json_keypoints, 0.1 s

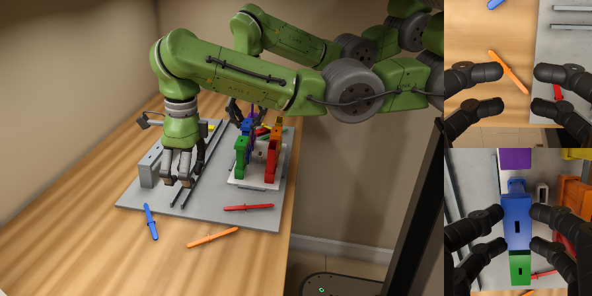R 439 1 141, -1 0 -100, -100 2 1, 21, tips 18 -19 146, 18 18 146, -18 18 146, -18 -19 146. L 513 298 138, 0 0 -100, -1 -100 0, 24, tips 18 20 131, 18 -20 130, -18 -20 130, -18 20 131. Base. Camera 297 865 549, 21 -85 -49, -97 -24 0
{"right": {"points": [439.9, 1.6, 261.4, 459.0, 0.9, 141.1, 418.1, 1.9, 141.6], "thumb": [18.4, -19.2, 145.8], "index": [18.4, 17.7, 146.0], "middle": [-18.4, 18.4, 145.7], "ring": [-18.4, -18.5, 145.9]}, "left": {"points": [513.2, 298.5, 258.2, 512.7, 276.5, 138.3, 513.1, 320.3, 138.2], "thumb": [18.3, 19.9, 130.6], "index": [18.4, -19.9, 130.1], "middle": [-18.4, -20.2, 130.5], "ring": [-18.4, 20.0, 130.9]}, "base": [0.0, 0.0, 0.000]}

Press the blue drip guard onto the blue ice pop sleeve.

{"right": {"points": [439.0, 1.2, 252.7, 450.8, 0.8, 132.6, 424.9, 1.4, 132.8], "thumb": [18.4, 1.4, 136.4], "index": [18.4, -13.9, 129.6], "middle": [-18.4, -13.1, 130.1], "ring": [-18.4, 12.9, 130.2]}, "left": {"points": [513.0, 298.4, 258.3, 512.5, 276.5, 138.3, 512.9, 320.4, 138.3], "thumb": [18.3, 19.5, 130.7], "index": [18.4, -20.6, 129.7], "middle": [-18.4, -21.0, 130.4], "ring": [-18.4, 20.6, 130.3]}, "base": [0.0, -0.1, 0.000]}
